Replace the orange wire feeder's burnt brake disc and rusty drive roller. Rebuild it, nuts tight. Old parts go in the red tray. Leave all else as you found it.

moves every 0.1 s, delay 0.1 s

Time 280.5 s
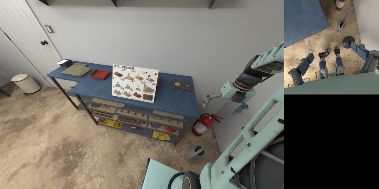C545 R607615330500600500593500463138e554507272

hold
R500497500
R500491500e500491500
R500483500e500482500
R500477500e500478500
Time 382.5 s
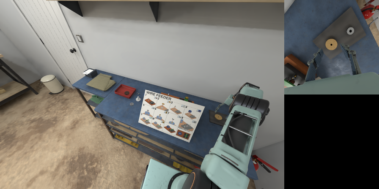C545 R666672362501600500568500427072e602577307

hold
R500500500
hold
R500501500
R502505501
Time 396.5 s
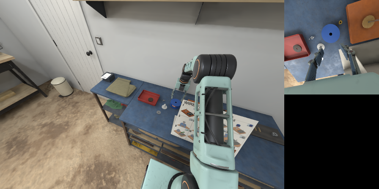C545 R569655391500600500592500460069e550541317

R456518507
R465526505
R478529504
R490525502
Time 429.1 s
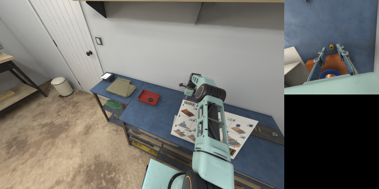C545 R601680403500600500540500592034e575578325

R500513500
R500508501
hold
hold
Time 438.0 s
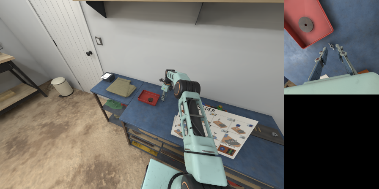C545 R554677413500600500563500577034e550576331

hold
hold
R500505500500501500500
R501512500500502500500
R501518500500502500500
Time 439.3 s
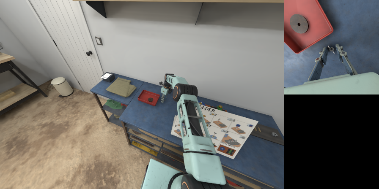C545 R554686413500600500565500576034e550582332

hold
hold
hold
hold
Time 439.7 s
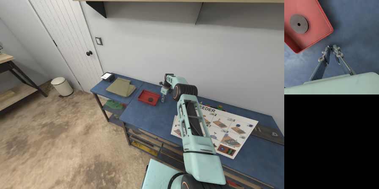C545 R554686413500600500565500576015e550582332

hold
hold
hold
R501492500
R502484499500499500500
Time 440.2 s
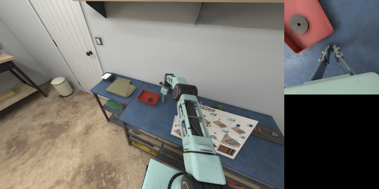C545 R554686413500600500565500576015e550581332

R509473496500494500500
R518466492500488500500
R529467487500479500500
R538473483499473500500
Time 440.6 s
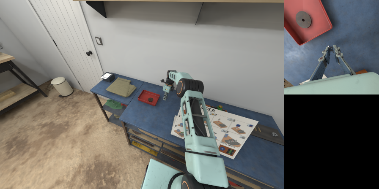C545 R558676411501600501558499582015e553571330

R544475481499470500500
R544476481499469500500
R543477481499469500500
R544477480499469500500
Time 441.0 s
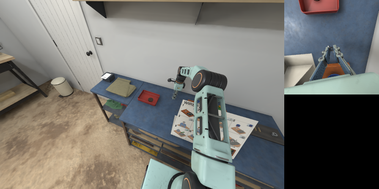C545 R576664404500600501517499599015e565559324

R545476480500468500500
R546476480500468500500
R545477480499469499500
R544477481499469499500
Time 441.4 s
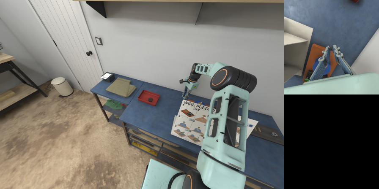C545 R596654395500600501470499595015e577552315

R544476480500468500500
R544478480500469500500
R543486481500470500500
R538497484500473500500
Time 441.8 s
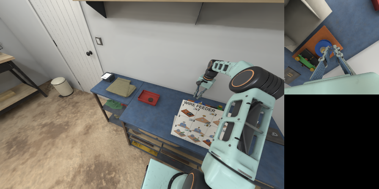C545 R617643386500600500426500567015e590549305

R524510490499483500500
R509518496500494499500
R500517500500498499500
R500509500
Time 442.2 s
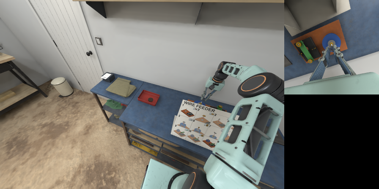C545 R626647382500600500413500550015e594552304

hold
R500501500
hold
hold
R500502500
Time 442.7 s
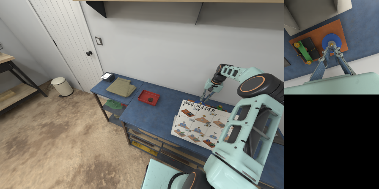C545 R626649382500600500413500549015e594553304

R500504500
R500505500
R500505500
R500505500
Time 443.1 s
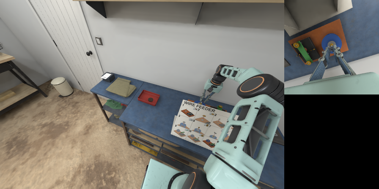C545 R626651382500600500413500549015e594553304

R500504500
R500503500
R499503500
hold
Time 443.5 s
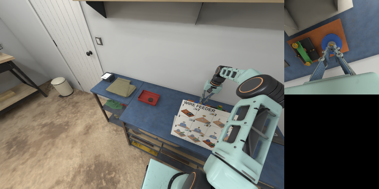C545 R626652382500600500413500549015e595554305

R500500500
hold
hold
R500502500
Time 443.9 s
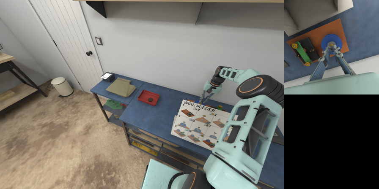C545 R626653382500600500413500549015e595554305

R500504500
R500504500
R500503500
R500502500
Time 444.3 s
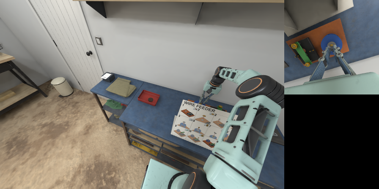C545 R626654382500600500413500549015e595555305

R500501500500502500500
R500501500500514500500
R500501500500527500500
R500501500500540500500
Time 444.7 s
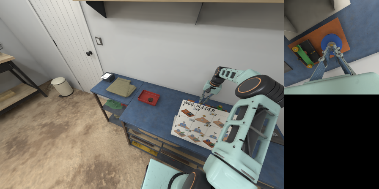C545 R626654382500600500425500566015e594554305

R499501500500550500500
R499501500500554500500
R499501500500556500500
R499501500500555500500e487498508
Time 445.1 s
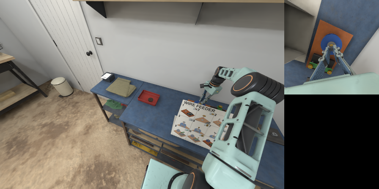C545 R626654382500600500485500599015e591553307

R499501500500554501500
R499501501500555501500
R499501501500554500500
R499501501500554500500
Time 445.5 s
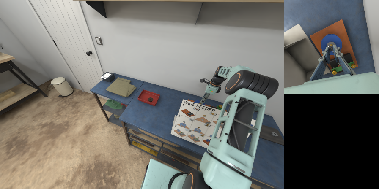C545 R626653382500600500571500570015e585552311

R499502501500554500500
R499502501500554500500
R499501501501554501500
R499502501501554501500
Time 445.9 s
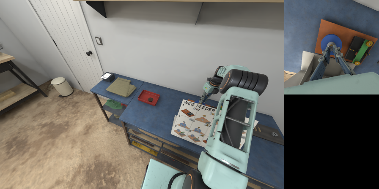C545 R626654382500600500600500496015e581552313

R499502501500556500500
R499502501500556500500
R499502501500555501500
R499502501500554501500
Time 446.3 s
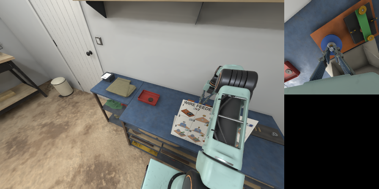C545 R626654382500600500571500430015e578553315

R499502501501556500500
R499502501501554500500
R499502501500555501500
R499502501500555501500
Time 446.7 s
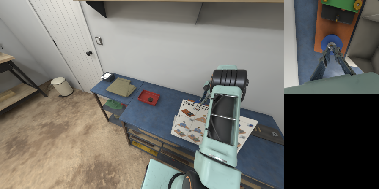C545 R626654382500600500496500400015e574554318

R499502501500555500500e488506508
R499502501500555500500
R498502501500554500500
R498502500500554500500
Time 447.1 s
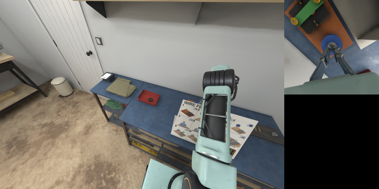C545 R626654382500600500417500445015e569557321

R498502500500555500500
R498502500500555500500
R498502500501554501500
R498502500500546501500
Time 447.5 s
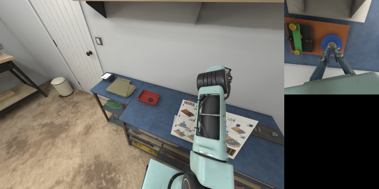C545 R626654382500600500403500524015e566559323

R498502501500535500500
R498502500500519500500
hold
hold
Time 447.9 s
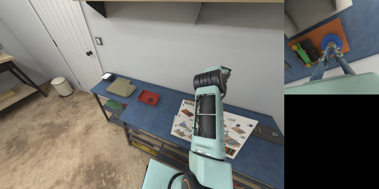C545 R626654382501600500416500554015e564560324

R498502501500499501535
hold
hold
hold
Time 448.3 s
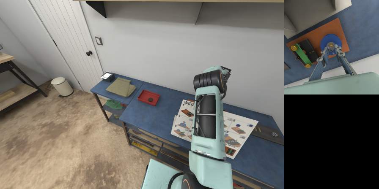C545 R626654382500600500416500554030e565560324

R500500499
hold
R500500500500498500500
R500500500500488500500
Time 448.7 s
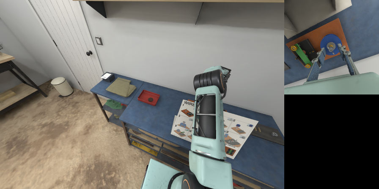C545 R626654382500600500415500553050e565560324

R500500500500476500500
R501500500500462499500
R501500500500451499500
R501500499500445500500e505496496
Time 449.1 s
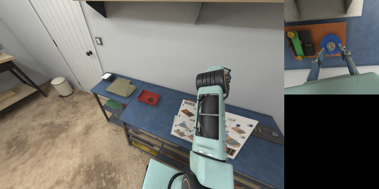C545 R626654382500600500400500502050e567558323

R500500500500444500500
R500500500500446500500
R500499500500445500500
R501499500500446499500
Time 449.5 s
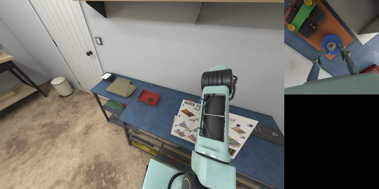C545 R626654382500600500425500434050e569557321

R500500500500445499500
R500500500500445500500
R501500500500445500500
R500500500500446500500
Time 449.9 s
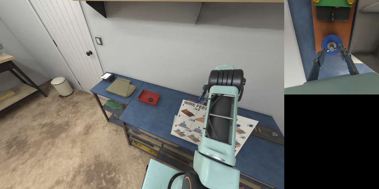C545 R626654382500600501509500400050e574554318

R500500500499446500500
R500500500499446499500
R500500500500446500500
R500499500500445500500
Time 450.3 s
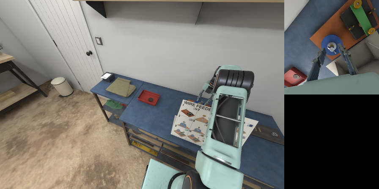C545 R626654382500600500574499432050e577553316

R501500500500445500500
R500500500500446500500
R500500500500446500500
R500500500500445500500
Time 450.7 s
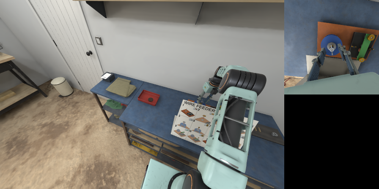C545 R626654382500600500600500510050e581553313

R500500499500447500500
R500500500500446500500
R500500500500445499500
R500500500500445499500
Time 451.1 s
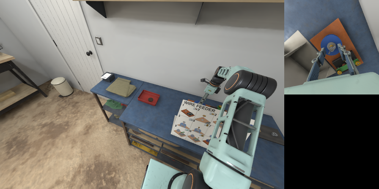C545 R626654382500600500561500579050e586553311

R500500500500445500500
R500500500500445500500
R501500500500445500500
R500500500500446500500
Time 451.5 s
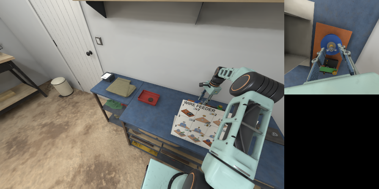C545 R626654382500600500470500595050e591554307

R500501499500448500500
R500501499500456500500
R500500500500468500500
R500500500500483500500
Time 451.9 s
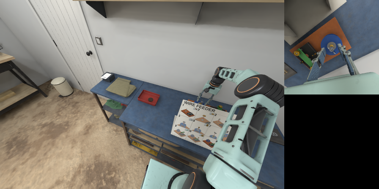C545 R626654382500600500421500561050e594555305

hold
R500500500
hold
R500500500500500500460
R500500500500500500460
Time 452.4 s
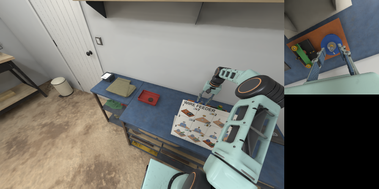C545 R626654382500600500416500554050e595555305

R500500500500500499460
R500500500500500499460
R500499500500500500500
hold
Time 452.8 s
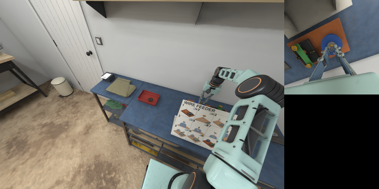C545 R626654382501600500416500554015e594555305

hold
hold
R500499500500502500500
R500499500500512500500
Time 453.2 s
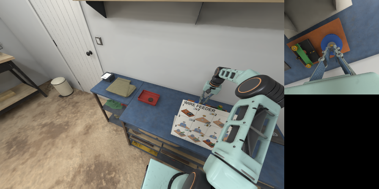C545 R626654382500600500416500554015e594555305

R500500500500525500500
R500500500500539500500
R500500500500549500500
R500500500500554500500e488496507
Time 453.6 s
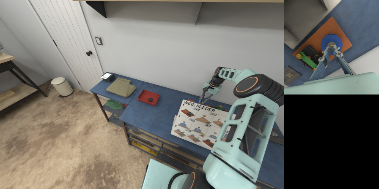C545 R626654382500600500440500580015e593554306

R500500500500555500500
R500500500500555500500
R500500500501555500500
R500500500501555500500
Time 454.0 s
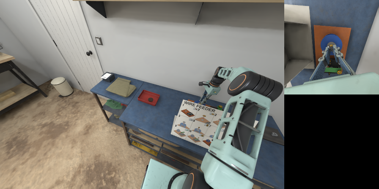C545 R626655382500600500518500598015e588553309

R500500500500555500500
R499500500500556500500
R499500500500556500500
R499500500500554501500
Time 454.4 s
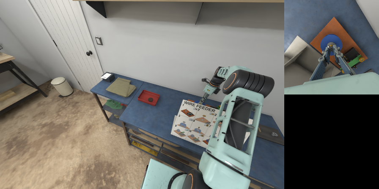C545 R626655382500600500585500552015e584552311

R499500500500555501500
R499500500500555500500
R499500500500554500500
R499500500500554501500
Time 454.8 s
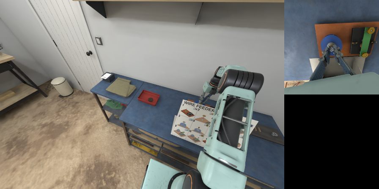C545 R626655382500600500596500471015e580553314

R499500500500554501500
R499500500501554500500
R498500501501555500500
R498500501500554501500e488506508
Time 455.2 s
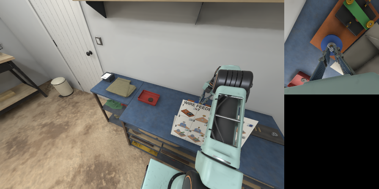C545 R626655382501600500534500406015e575554317

R498500501500555501500
R498500501500555500500
R498500501500555500500
R498500501500555500500
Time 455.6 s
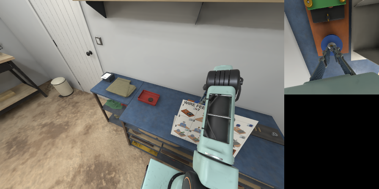C545 R626654382500600500463500407015e571556320

R498500501500555500500
R498500501501556500500
R498500501501555500500
R498500501500554500500
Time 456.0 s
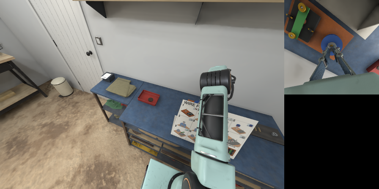C545 R626654382500600500406500467015e568557322

R498500501500553501500
R498500501500543501500
R498500501500531500500
R498500501500517500500
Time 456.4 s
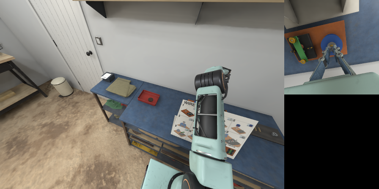C545 R626654382500600500409500541015e565560324

hold
hold
R498500501500499500535
hold
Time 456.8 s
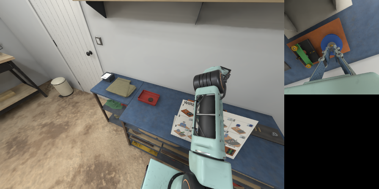C545 R626654382500600500416500554015e564560324

hold
R501501499500500500500
hold
hold
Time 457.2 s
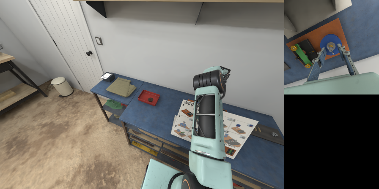C545 R626654382500600500416500554050e564560324

R500500500500498500500
R500500500500488500500
R500500500500475500500
R500500500500461500500
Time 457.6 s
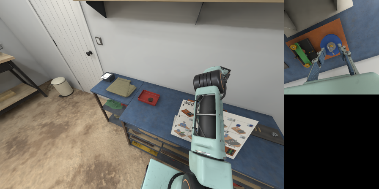C545 R626655382500600500412500548050e565560324

R501500500500451500500
R501499500500446500500e505496496
R500499500500445500500
R500500500500445500500
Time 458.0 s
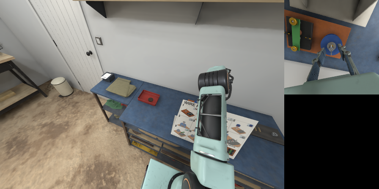C545 R626655382500600500402500480050e567558322

R501500500500445500500
R500500500500445500500
R500499500500445499500
R500500500500445500500
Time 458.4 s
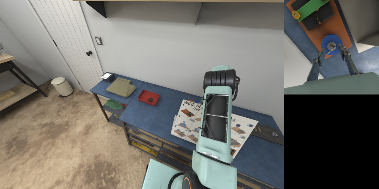C545 R626655382500600500458500409050e571555319

R500500500500446500500
R500500500500446500500
R500499500500445500500
R500500500500445500500
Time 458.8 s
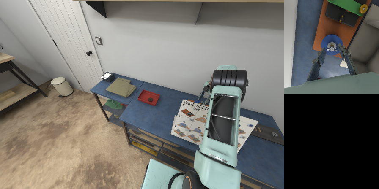C545 R626654382500600500539500408050e576554317

R500500500500445500500
R501500499500445500500
R501500500500445499500
R500500500500445499500
